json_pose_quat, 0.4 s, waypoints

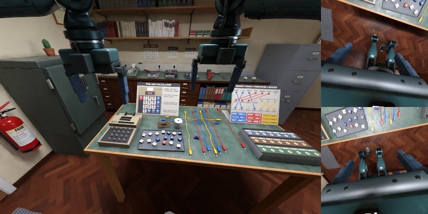R 460 -135 1196, 0 0 -100, 0 -100 0, 110. L 375 181 1188, 0 0 -100, 0 -100 0, 110. Base. Camera 119 6 1317, 86 6 -51, 7 -100 0
{"right": {"position": [0.460, -0.135, 1.196], "rotation": [0.000, -1.000, 0.000, -0.001], "gripper": 0.110}, "left": {"position": [0.375, 0.181, 1.188], "rotation": [0.001, 1.000, 0.000, 0.000], "gripper": 0.110}, "base": [0.000, 0.000, 0.000]}

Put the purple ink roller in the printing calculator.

{"right": {"position": [0.461, -0.135, 1.196], "rotation": [0.001, -1.000, 0.001, 0.000]}, "left": {"position": [0.375, 0.181, 1.187], "rotation": [0.000, 1.000, 0.000, 0.000]}, "base": [0.113, -0.025, -0.002]}
